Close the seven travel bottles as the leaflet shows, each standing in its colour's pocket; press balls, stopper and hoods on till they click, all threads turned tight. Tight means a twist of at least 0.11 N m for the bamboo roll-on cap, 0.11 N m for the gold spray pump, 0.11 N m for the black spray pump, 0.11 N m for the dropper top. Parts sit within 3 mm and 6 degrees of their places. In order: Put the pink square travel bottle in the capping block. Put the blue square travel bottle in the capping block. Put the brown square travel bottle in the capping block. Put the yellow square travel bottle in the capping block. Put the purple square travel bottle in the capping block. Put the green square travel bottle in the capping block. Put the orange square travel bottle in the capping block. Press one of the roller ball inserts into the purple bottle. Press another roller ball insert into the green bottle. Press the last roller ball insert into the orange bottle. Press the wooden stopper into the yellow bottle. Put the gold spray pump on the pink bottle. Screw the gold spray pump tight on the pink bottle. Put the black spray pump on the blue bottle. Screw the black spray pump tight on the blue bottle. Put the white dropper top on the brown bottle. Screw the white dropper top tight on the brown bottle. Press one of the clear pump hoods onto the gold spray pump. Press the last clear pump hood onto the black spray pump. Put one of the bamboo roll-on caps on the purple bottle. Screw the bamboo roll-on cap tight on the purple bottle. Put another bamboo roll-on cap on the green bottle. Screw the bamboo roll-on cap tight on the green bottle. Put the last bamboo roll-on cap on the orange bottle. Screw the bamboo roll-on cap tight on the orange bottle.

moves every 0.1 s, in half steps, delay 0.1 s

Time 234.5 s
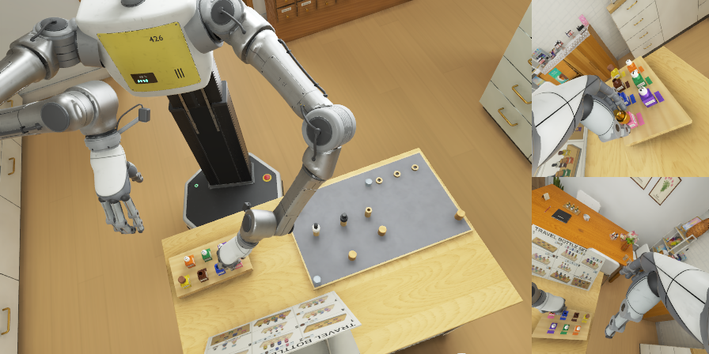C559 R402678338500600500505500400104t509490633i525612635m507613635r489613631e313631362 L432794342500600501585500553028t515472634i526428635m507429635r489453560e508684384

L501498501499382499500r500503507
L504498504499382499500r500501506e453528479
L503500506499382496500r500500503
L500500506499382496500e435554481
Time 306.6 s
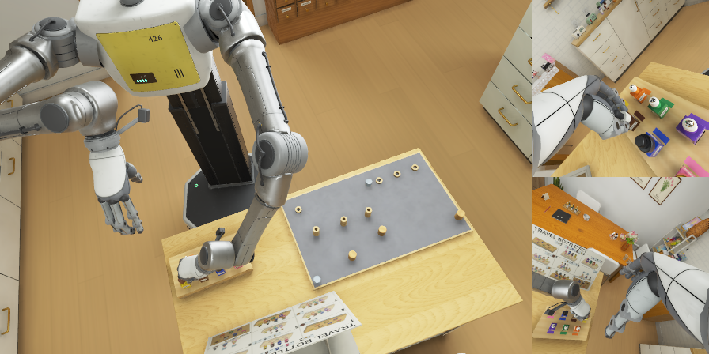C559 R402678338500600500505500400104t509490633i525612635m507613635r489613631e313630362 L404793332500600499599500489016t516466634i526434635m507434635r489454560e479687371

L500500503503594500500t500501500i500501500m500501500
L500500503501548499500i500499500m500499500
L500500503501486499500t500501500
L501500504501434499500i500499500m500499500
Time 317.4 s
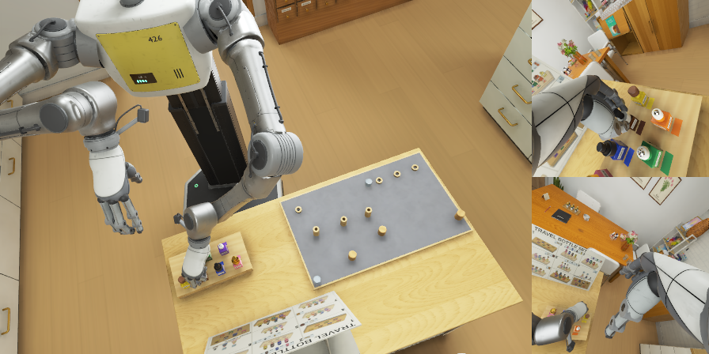C559 R402678338500600500506500400104t509490633i525612635m507613635r489613631e313631362 L404794332500600499537500593015t516466634i526434635m507435634r489455561e477685369

L499500501501574501500t502471488r500499499
L500500503501572501500t502471488
L500500503501572501500t502471488
L500500503501572501500t502471488
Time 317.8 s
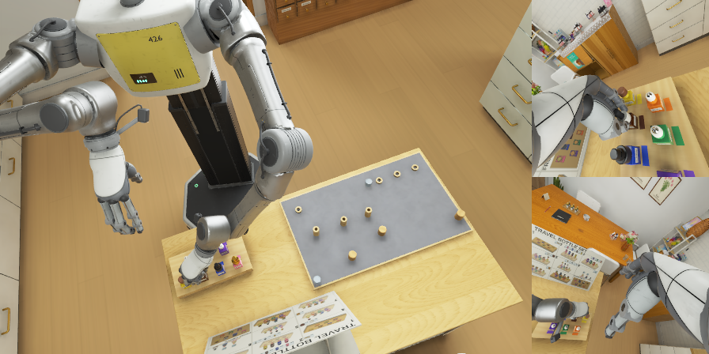C559 R402678338500600500506500400104t509490633i525612635m507613635r489613631e313630362 L404794332501600500579500562015t516466634i526434635m507435634r489454560e482684371

L500500503501572501500t502471488
L500500503501574501500t502471488
L498500504501574501500t502471488e470534501
L498500504501572499500t501471488
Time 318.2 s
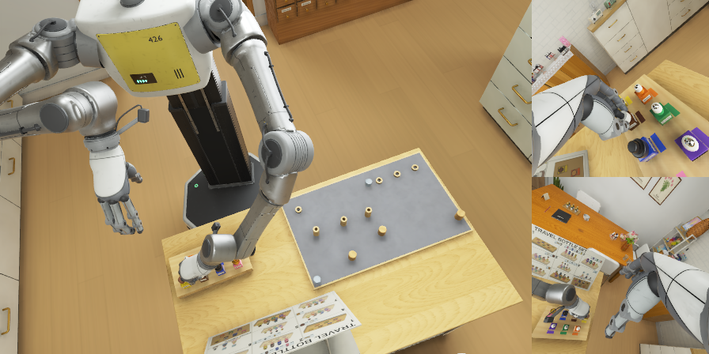C559 R402678338500600500505500400104t509490633i525612635m507613635r489613631e313630362 L404794331500600500599500514015t516466633i526433635m507435634r489454560e483687372

L498502504501568499500t501471488i497517493
L500502503501554499500t501472489i497519493m499509496
L500500506501536499500t501472489
Lt501473489i497521492m500505498
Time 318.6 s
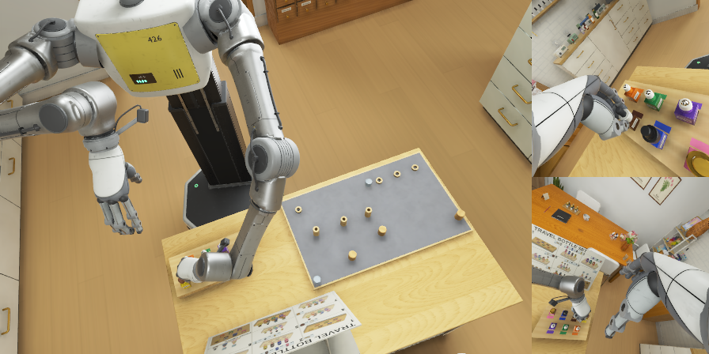C559 R402678338500600500505500400104t509490633i525612635m507613635r489613631e313630362 L404794331500600500596500472012t516464633i526431636m506441632r489454560e474691371

L501502507500506500500t501471488i497524491m500503500
Lt501471488m500501500
Lt501472488i496524491
Lt500471488
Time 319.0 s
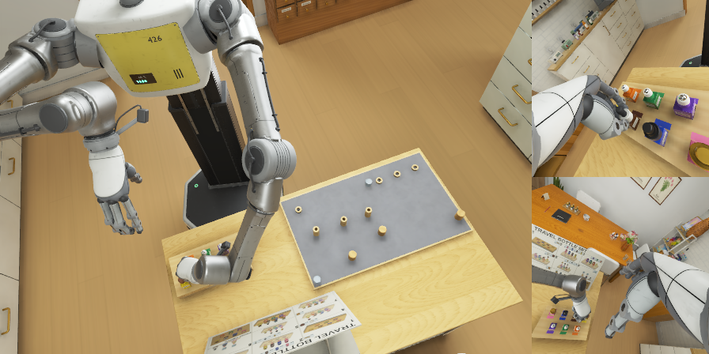C559 R402678338500600500506500400104t509490633i525612635m507613635r489613631e313630362 L404794331500600500595500468010t516464633i528432636m506443632r489454560e472692371

Lt500472488
L501500504t500480493i497518494m500501500
L500498503t500494498i500506499
L501494501t500501500i501500500m500499500
L501494501
L501494501i499499500m500499500
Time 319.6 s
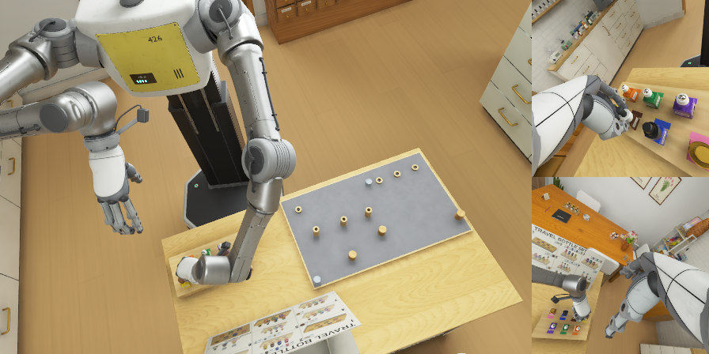C559 R402678338500600500506500400104t509490633i525612635m507613635r489613631e313630362 L404794331500600500594500467014t516466633i528430637m506442632r489454560e472692370

L499488501t500500499m500498500
L499480501t500503499i499497499m500496500
L499466501t499507500i499494499m500489501r500501504
L503454503t498509501i499494499m501486502r500503507
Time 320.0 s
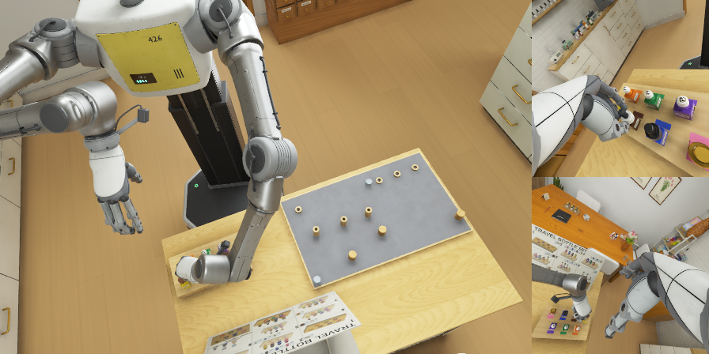C559 R402678338500600500506500400104t509490633i525612635m507613635r489613631e313630362 L404791331500600500595500468019t516468633i527427636m506438632r489454560e473690370

L511440509500496500500t499506501i499497499m501489502r500503507
L526436516500490500500t500501501i499501500m501495502r500501506
L556450533500478500500r500500504
L582472549501468501500t500499500
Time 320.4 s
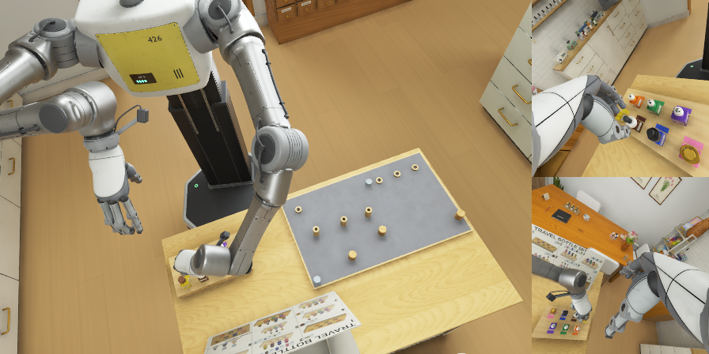C559 R402678338500600500506500400104t509490633i525612635m507613635r489613631e313630362 L408780333500600499596500472033t515474634i526424635m507425635r489457569e480680369

L599492558501462501500
L600502560503462500500r500500501
L599510558503462500500
L596510555500464500500
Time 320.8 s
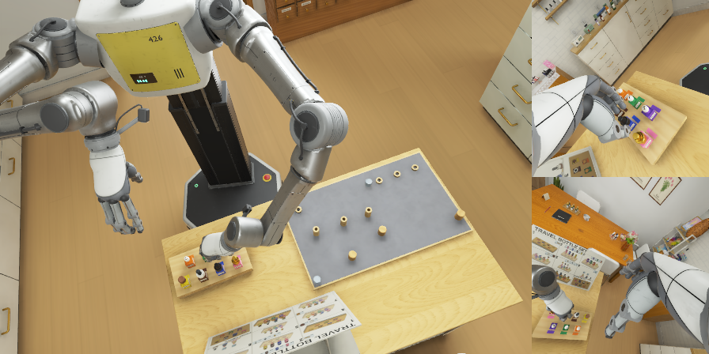C559 R402678338500600500506500400104t509490633i525612635m507613635r489613631e313630362 L427778344500600500600500499032t515473634i525424635m507425635r489457571e502672378

L594510557500464500500
L596508558500464500500
L596510558500462500500
L596510558500462500500m500499500
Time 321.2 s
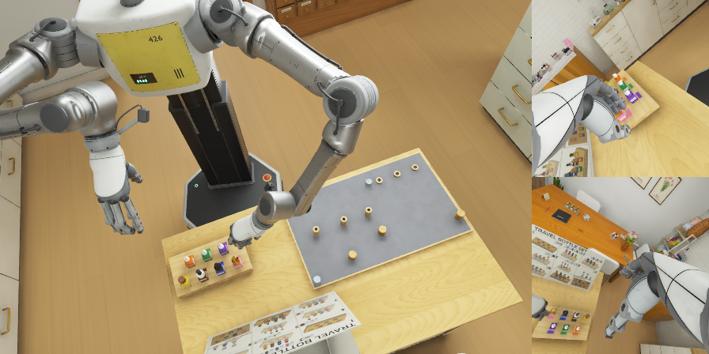C559 R402678338500600500506500400104t509490633i525612635m507613635r489613631e313630362 L448780355500600500597500525032t515473634i525425635m507425635r489457571e521671394

L596510558500462500500
L594510557500464500500
L594510557500464500500
L596510558500462500500
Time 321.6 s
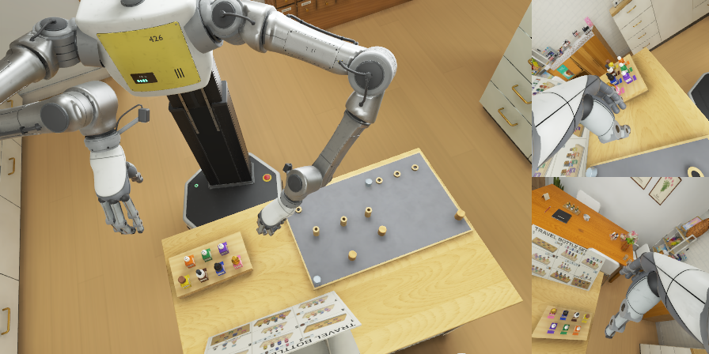C559 R402678338500600500506500400104t509490633i525612635m507613635r489613631e313631362 L468783367500600500586500550033t515473634i525425635m507424635r489457571e536672415

L596510558500462500500
L594510557500462500500
L594510557500462500500
L594510557499462499500
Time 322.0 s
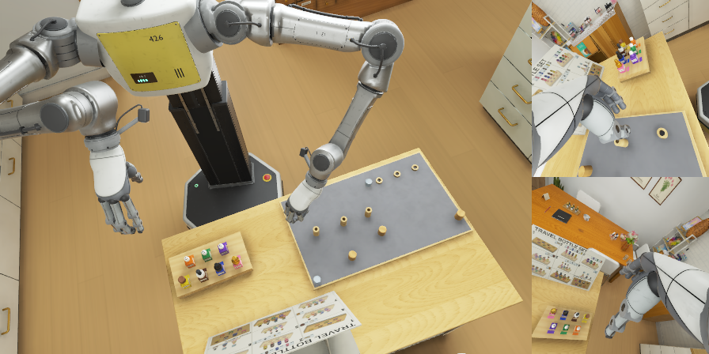C559 R402678338500600500506500400104t509490633i525612635m507613635r489613631e313631362 L488785378499600501569500572033t515473634i525425635m507424635r489457571e545674440

L596512558499462499500
L596512558500462500500
L596510558500462500500
L594510557499462499500
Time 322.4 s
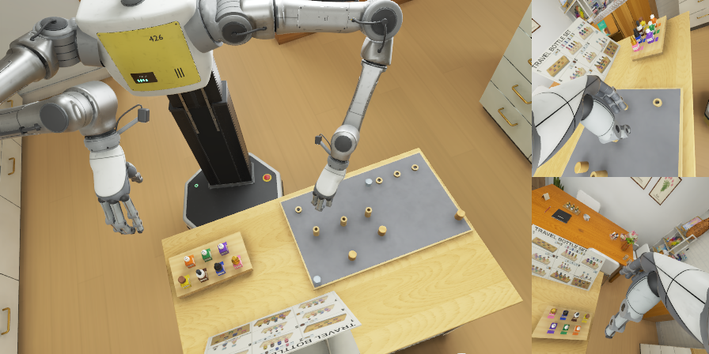C559 R402678338500600500506500400104t509490633i525612635m507613635r489613631e313631362 L508787390499600501548500588033t515473634i525425635m507424635r489457571e547677465

L596512558499462499500
L596512558499462499500
L596514558499460499500
L593516555499462499500
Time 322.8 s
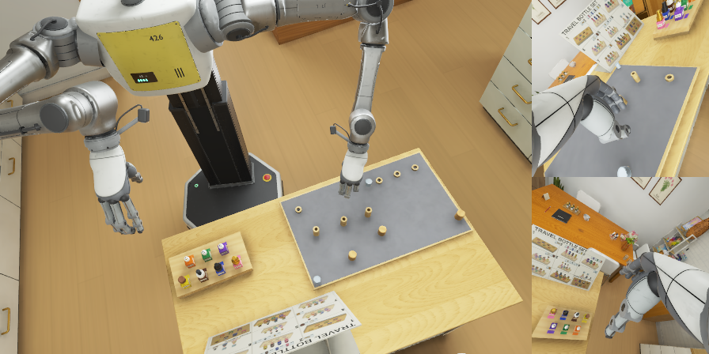C559 R402678338500600500506500400104t509490633i525612635m507613635r489613631e313631362 L528789401499600500523500597033t515473634i525425635m507424635r489457571e545679485

L583522551499466499500
L569526542499472499500
L549532531500478500500
L530532521500486500500
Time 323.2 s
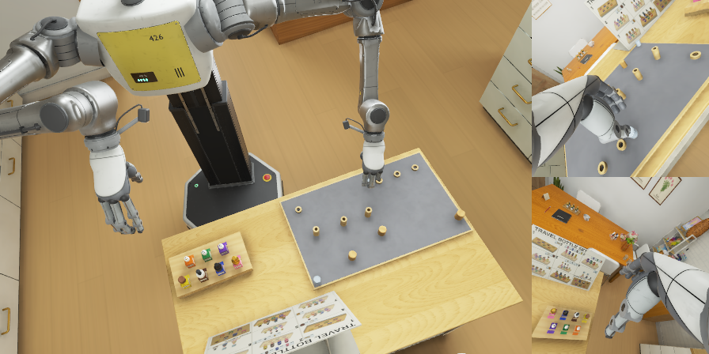C559 R402678338500600500506500400104t509490633i525612635m507613635r489613631e313631362 L545794411499600500501500600033t515473634i525425635m507424635r489457571e540684498

L514526512500492497500
L504516504
L499506501
L497500500500500500500
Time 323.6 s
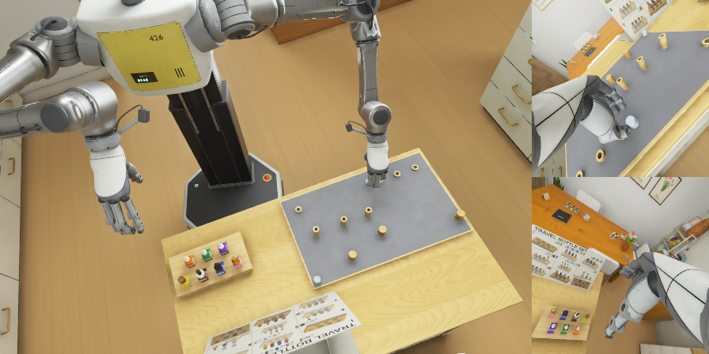C559 R402678338500600500506500400104t509490633i525612635m507613635r489613631e313631362 L548799413500600500496500600033t515473634i525425635m507424635r489457571e538689500

hold
L499498501
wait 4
L496498501
hold
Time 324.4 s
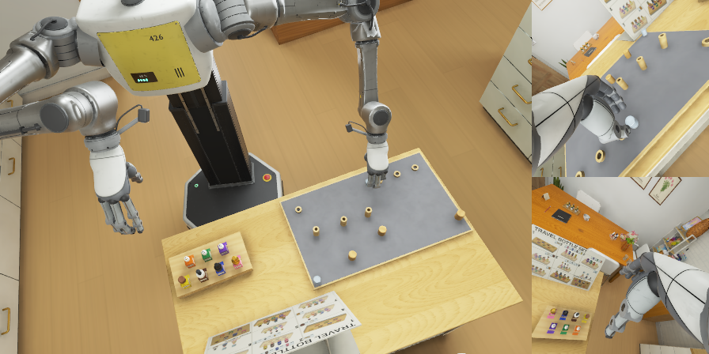C559 R402678338500600500506500400104t509490633i525612635m507613635r489613631e313631362 L548799412500600500496500600033t515473634i525425635m507424635r489457571e538689500

L496496501
L497496503
hold
hold
L497504503
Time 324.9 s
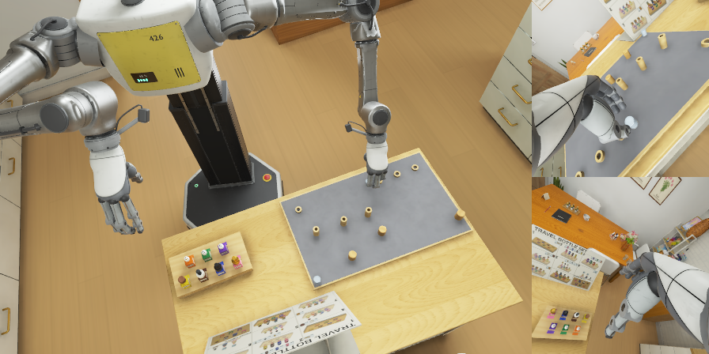C559 R402678338500600500506500400104t509490633i525612635m507613635r489613631e313631362 L548799412500600500496500600033t515473634i525425635m507424635r489457571e538689500

L497516503
L497526503
L497532503
L497528503
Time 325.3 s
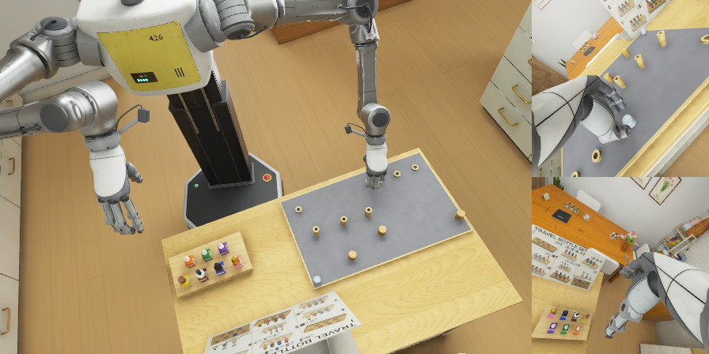C559 R402678338500600500506500400104t509490633i525612635m507613635r489613631e313631362 L548802413500600500496500600033t515473634i525425635m507424635r489457571e537692499

L499518501
L499506501
L499500501
hold
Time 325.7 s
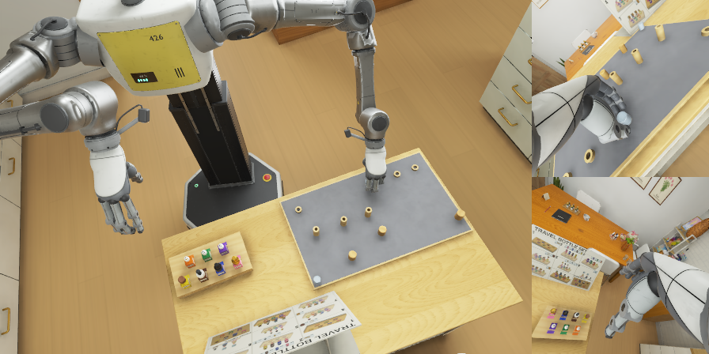C559 R402678338500600500506500400104t509490633i525612635m507613635r489613631e313631362 L548807413500600500496500600033t515473634i525425635m507424635r489457571e536697499

hold
Lt500501500
L500500503t500497500i500504500m500504500
Lt501496500i500505500m500505500
Li500505500m500505500
Lt500497500i500505500m500505500
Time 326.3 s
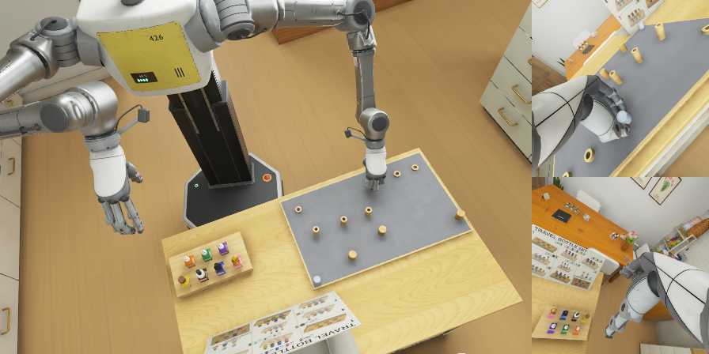C559 R402678338500600500506500400104t509490633i525612635m507613635r489613631e313631362 L548807413500600500496500600026t515471634i525429636m507428635r489457571e536697499

Lt500497501i500505500m500505500
Li500505500m500505500
Lt500499500i500506500m500505500
Lt500497499i500502499m500501499
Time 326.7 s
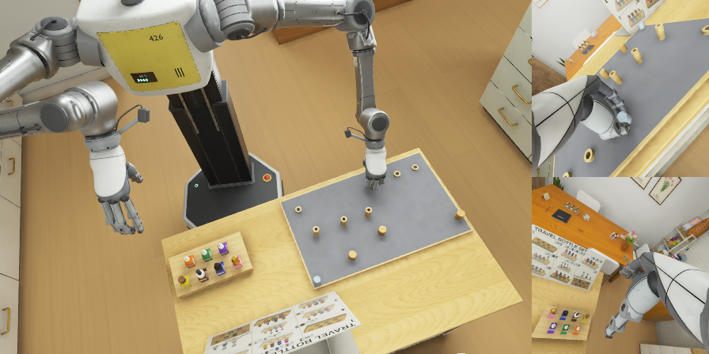C559 R402678338500600500506500400104t509490633i525612635m507613635r489613631e313631362 L548807413500600500496500600019t515469635i526434636m507434636r489457571e536697499

L497500503t501491498i499503499m500502499r500500499
L497498503t502485496i499504498m500504498r500500497
L499492501t502483495i499507497m499506497
L497484500t501485496r500500497
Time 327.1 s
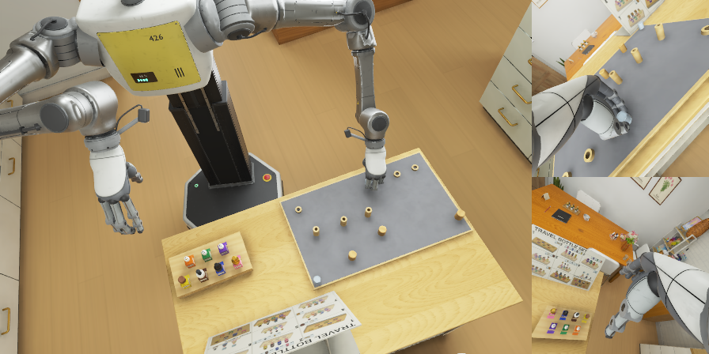C559 R402678338500600500506500400104t509490633i525612635m507613635r489613631e313631362 L548807413500600500496500600016t516467634i526434636m507434635r489456569e536697499

L490472495500502500500t501486496i499509497m499507497r500500497
L480464491500506500500t501486496r500500497
L461460479500510500500t501486496i498508498r500500497
L444462467500514500500t501486496r500499497
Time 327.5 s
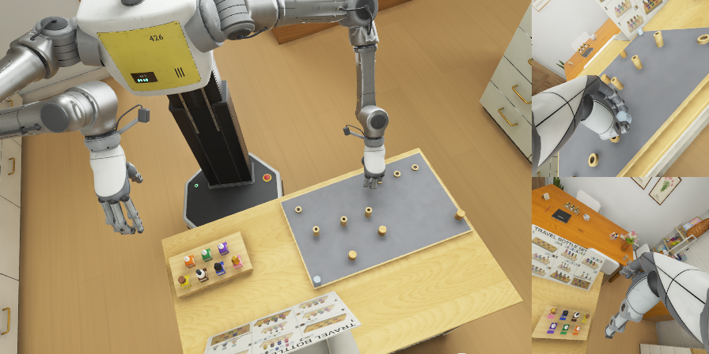C559 R402678338500600500506500400104t509490633i525612635m507613635r489613631e313631362 L545801411500600500498500600015t516466634i526434635m506435635r489456565e537693499

L426468457500518500500t501486496r500499497
L414472449499520501500t501486496r500499497
L407474445499522501500t501486496r500499498e525478430
L406476443500524500500t501486496e524482417
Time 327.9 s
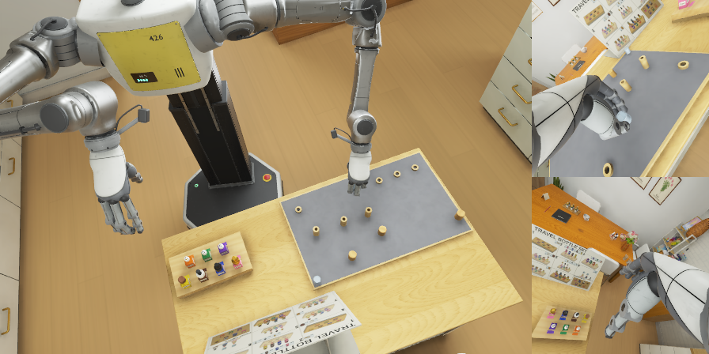C559 R402678338500600500505500400104t509490633i525612635m507613635r489613631e313631362 L530796402500600500511500599016t516466634i526434636m506435635r489455561e541687491

L408478443500524500500t501486496r500498499e521482414
L405478446501522501500t500486496e515488414
L407476445501522501500t500486496e511490410
L404478445500524503500t500486496i499509497e507492405
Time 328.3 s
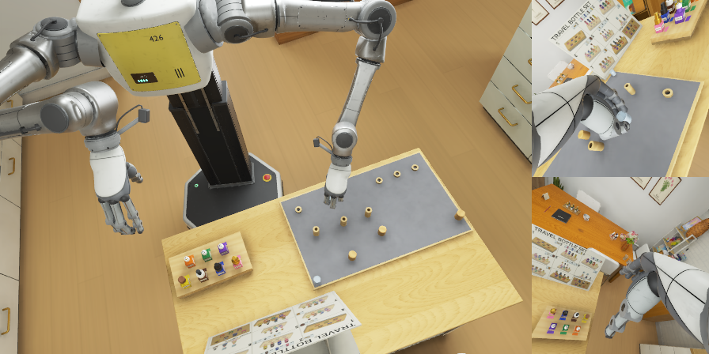C559 R402678338500600500505500400104t509490633i525612635m507613635r489613631e313631362 L511792390500600500527500596016t516466634i526434636m506435635r489453560e546684475

L407478445499524501500t500486496e501498405
L407478445500522500500t500486496e497502409
L407478445500522500500t500486496e492504406
L405478446500522500500t500486496e487504405
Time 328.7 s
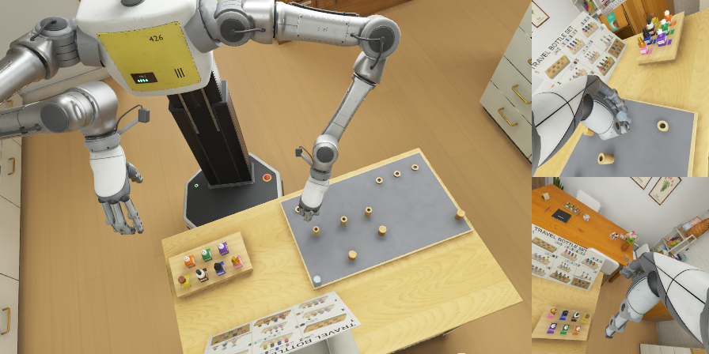C559 R402678338500600500505500400104t509490633i525612635m507613635r489613631e313631362 L491788378500600500542500591015t516466634i526435635m506435635r489453560e546683456

L404476445500524500500t500486496
L404476445501524501500t500486496m501506498
L407478445500522500500t500486496
L407478445500522500500t500486496m500506498
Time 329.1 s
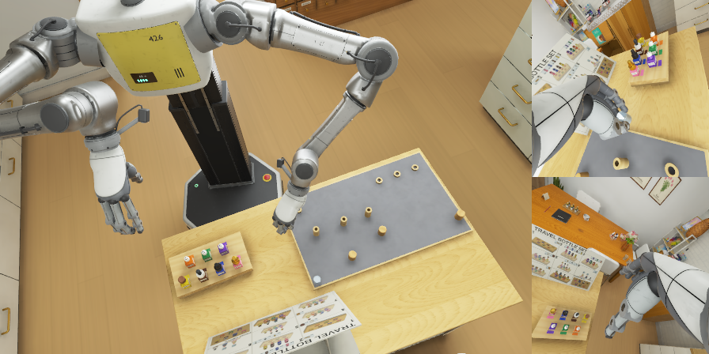C559 R402678338500600500505500400104t509490633i525612635m507613635r489613631e313631362 L472784366500600500557500582016t516467634i526435635m507435635r489453560e543684437

L404478445500522500500t500486496
L404478445500522500500t500486496
L404480445500524500500t500486496
L408480446500522500500t500486496e442482398
